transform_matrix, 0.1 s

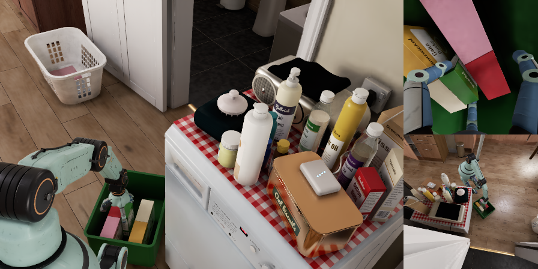R 448 -42 180, 0 -1 -100, 89 45 -1, 112, tips 0 -48 148, 76 44 142, -46 32 148. Camera -497 -405 1629, 72 2 -69, 10 -99 7
matrix: -0.452 0.892 -0.005 0.448 0.892 0.452 -0.006 -0.042 -0.004 -0.007 -1.000 0.180; gripper: 0.112; thumb: 0.000 -0.048 0.148; index: 0.076 0.044 0.142; middle: -0.046 0.032 0.148

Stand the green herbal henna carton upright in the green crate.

matrix: -0.452 0.892 -0.006 0.448 0.892 0.452 -0.007 -0.042 -0.004 -0.008 -1.000 0.163; gripper: 0.097; thumb: 0.000 -0.037 0.146; middle: -0.037 0.020 0.147
